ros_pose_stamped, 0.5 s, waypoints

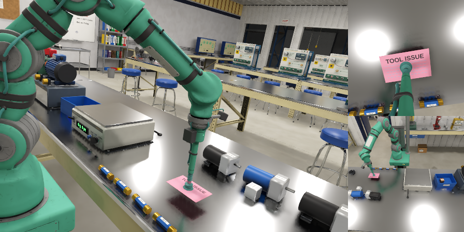R 478 -240 33, 0 0 -100, 0 -100 0, 0. Camera -67 -669 459, 69 67 -28, 72 -68 13
pose: {position: {x: 0.4781, y: -0.2401, z: 0.0327}, orientation: {x: 1.000, y: -0.001, z: 0.001, w: 0.002}}
gripper: {position: 0.0000}

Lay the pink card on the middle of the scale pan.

pose: {position: {x: 0.4862, y: -0.1562, z: 0.1120}, orientation: {x: 1.000, y: -0.001, z: 0.003, w: -0.003}}
